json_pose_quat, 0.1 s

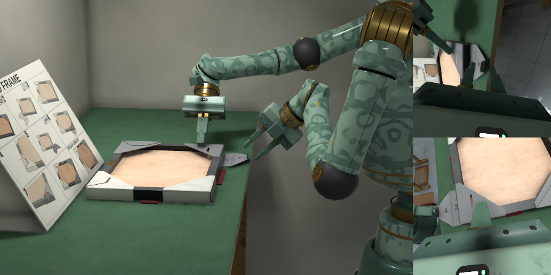R 539 94 44, -15 64 -75, 97 23 1, 0. L 400 82 33, 71 3 -71, -70 -5 -71, 30. Base. Camera -122 1662 570, 36 -88 -29, -93 -38 0
{"right": {"position": [0.539, 0.094, 0.044], "rotation": [0.274, -0.578, -0.736, -0.221], "gripper": 0.000}, "left": {"position": [0.400, 0.082, 0.033], "rotation": [0.274, -0.674, 0.631, -0.267], "gripper": 0.030}, "base": [0.000, 0.000, 0.000]}

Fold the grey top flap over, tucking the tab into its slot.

{"right": {"position": [0.538, 0.094, 0.041], "rotation": [0.274, -0.579, -0.736, -0.218]}, "left": {"position": [0.408, 0.083, 0.027], "rotation": [0.274, -0.675, 0.631, -0.267]}}
